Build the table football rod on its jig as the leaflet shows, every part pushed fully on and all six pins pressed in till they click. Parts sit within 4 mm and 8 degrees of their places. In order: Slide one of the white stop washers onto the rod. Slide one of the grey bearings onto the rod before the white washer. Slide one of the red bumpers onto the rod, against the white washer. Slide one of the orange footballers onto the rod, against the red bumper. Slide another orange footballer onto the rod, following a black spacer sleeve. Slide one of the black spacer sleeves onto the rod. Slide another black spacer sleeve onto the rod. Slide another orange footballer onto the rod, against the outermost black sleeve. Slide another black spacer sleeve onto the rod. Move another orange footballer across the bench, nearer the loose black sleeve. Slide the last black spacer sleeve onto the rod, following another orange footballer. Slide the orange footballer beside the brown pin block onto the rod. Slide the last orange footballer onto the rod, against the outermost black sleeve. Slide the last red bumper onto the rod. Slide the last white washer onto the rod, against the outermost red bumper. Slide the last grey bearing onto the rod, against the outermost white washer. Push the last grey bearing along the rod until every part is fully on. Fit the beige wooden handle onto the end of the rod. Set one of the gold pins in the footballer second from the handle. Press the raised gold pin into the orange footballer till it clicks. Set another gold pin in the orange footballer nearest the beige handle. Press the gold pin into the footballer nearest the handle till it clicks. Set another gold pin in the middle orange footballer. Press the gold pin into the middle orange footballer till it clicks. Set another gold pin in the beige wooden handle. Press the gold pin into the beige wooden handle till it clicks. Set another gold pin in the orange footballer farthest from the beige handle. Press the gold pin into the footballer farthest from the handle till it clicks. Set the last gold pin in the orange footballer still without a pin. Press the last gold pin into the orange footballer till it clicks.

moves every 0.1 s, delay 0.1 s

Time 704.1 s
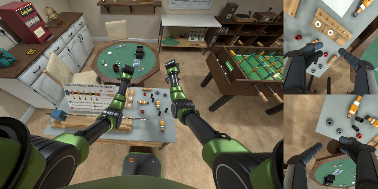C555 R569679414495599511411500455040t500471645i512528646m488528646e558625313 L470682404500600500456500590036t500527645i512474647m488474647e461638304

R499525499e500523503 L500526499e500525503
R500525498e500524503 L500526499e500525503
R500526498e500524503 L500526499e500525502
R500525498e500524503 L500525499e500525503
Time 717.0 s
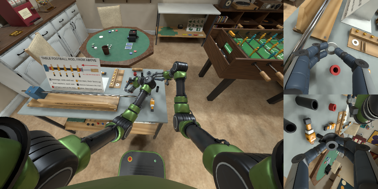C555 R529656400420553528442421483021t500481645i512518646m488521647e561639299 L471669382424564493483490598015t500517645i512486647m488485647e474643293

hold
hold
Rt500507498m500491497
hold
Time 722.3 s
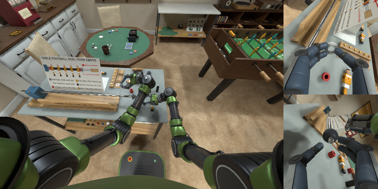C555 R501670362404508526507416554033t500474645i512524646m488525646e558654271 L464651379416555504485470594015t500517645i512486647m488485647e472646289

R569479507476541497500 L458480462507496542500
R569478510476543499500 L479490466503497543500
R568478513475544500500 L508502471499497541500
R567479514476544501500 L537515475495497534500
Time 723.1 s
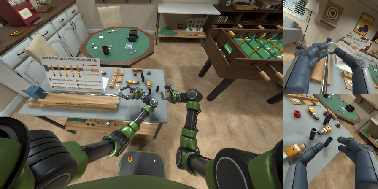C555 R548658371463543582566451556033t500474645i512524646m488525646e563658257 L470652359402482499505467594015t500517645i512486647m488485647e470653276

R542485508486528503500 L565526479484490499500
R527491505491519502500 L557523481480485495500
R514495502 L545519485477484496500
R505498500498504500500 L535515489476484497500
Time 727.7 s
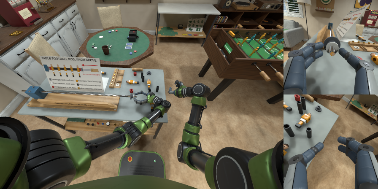C555 R564653375489558581585462538033t500474645i512524646m488525646e565656264 L492671363400501506506500600036t500528645i512475647m488474646e487643285

R509484511491514505500 L523493498503502483500
R509483512488516506500 L520488498506504470500
R507484511486516508500 L514483501508503459500
R503487508485515508500 L509481505508502455500
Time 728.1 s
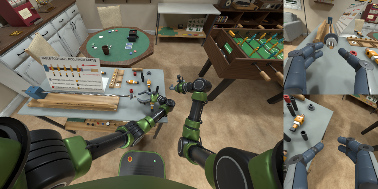C555 R567648378498565576591470528033t500474645i512524646m488525646e566654271 L499670363402516509508496600035t500527645i512475647m488474646e490642284

R496494502483514508500 L504479512507502454500
R488500496483513507500 L500479517506502455500
R481506489484511506500 L494480523505502457500
R475509483486509504500 L487483527504502458500
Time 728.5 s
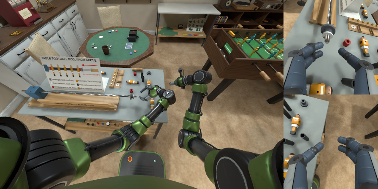C555 R567646380503578562597483516033t500474645i512524646m488525646e567651280 L502665366423562515505483598035t500527645i512475647m488474646e483646281

R472512479488507503500 L480488529503502460500
R471514478489506502500 L474493529502501462500
R471516479490505502500 L468498528500500464500
R472516479490504502500 L464503527500499466500
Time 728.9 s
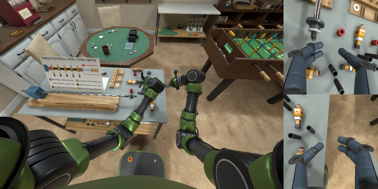C555 R558650374505587549599489509033t500474645i512524646m488525646e564651279 L498661376461590519498479598035t500527645i512475647m488474646e474649283

R473517480490504502500 L463510527499498467500
R473517480490504502500 L463517526498497468500
R473519480490504503500 L466526523494496471500
R473519480490504503500 L470531520491495475500
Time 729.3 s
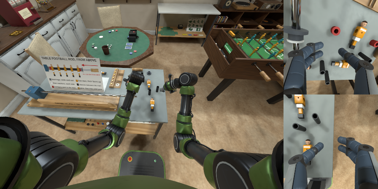C555 R550656367506592538600492505033t500474645i512524646m488525646e561653276 L487665385498598517488483598035t500527645i512475647m488474646e463650285

R473519480489503503500 L477530515490496480500
R474519481489503502500 L484524511491497486500
R474520482489503503500 L491515506495498492500
R474520482489503503500 L496506502498499496500
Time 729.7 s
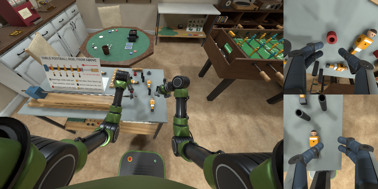C555 R541663360504597526600495502033t500474645i512524646m488525646e558654272 L479675391523597507480497598035t500527645i512475647m488474646e456649289

R475521482489503503500
R475520482489503503500
R476519483489503502500
R477518484489503502500
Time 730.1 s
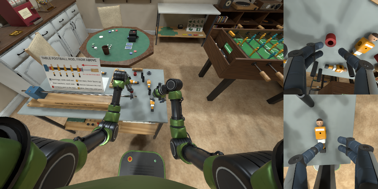C555 R532670354502599513600498498033t500474645i512524646m488525646e556655270 L478676392526596506479500598035t500527645i512475647m488474646e455649290

R481515487491503502500
R486512490493502502500
R492506494
hold
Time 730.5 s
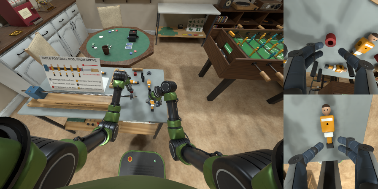C555 R525676349500600501600500495033t500474645i512524646m488525646e555655269 L478676392526596506479500598035t500527645i512475647m488474646e455649290

hold
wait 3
R501500499 L501500500
L502500500
hold
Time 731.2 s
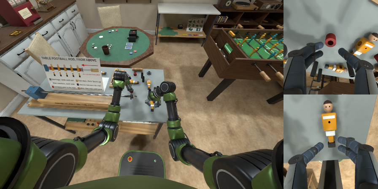C555 R524677348500600500600500495033t500474645i512524646m488525646e555655269 L478676392526596506479500598035t500527645i512475647m488474646e455649290

hold
L500499499
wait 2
R502506499 L498506499500500501500t500503500i500497500m500497500
R503514499 L497514498
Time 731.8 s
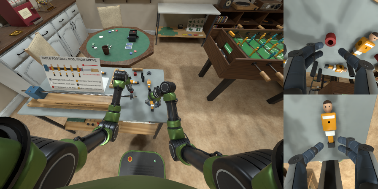C555 R524677348500600500600500495033t500474645i512524646m488525646e555655269 L479676392526596506479500598035t500527645i512475647m488474646e456649290

R503520498 L497521498
R502521498 L499522498
R501518499 L500519499
R500514500 L500515499
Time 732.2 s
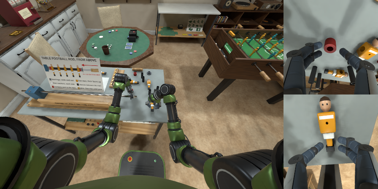C555 R525683348500600500600500495033t500474645i512524646m488525646e555656267 L478683392525597505479500598041t500530645i512472647m488472646e455650288

L500509499
hold
hold
hold
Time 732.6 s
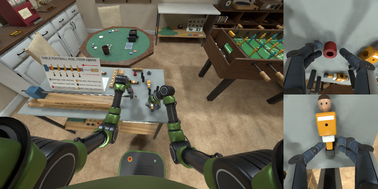C555 R525686348500600500600500495033t500474645i512524646m488525646e556656266 L478687392525597505479500598041t500530645i512472647m488472646e455650287

Rt500504500i500497500m500496500 Lt500496500i500505499m500504500
Rt500505500i500496500m500495500 Lt500495500i500506500
R500500499t500505500 Lm500504500
Rt500505500i500496500m500495500 Lt500495500i500505500m500504500
Rt500505500i500496500m500495500 Lt500495500i500505500m500504500
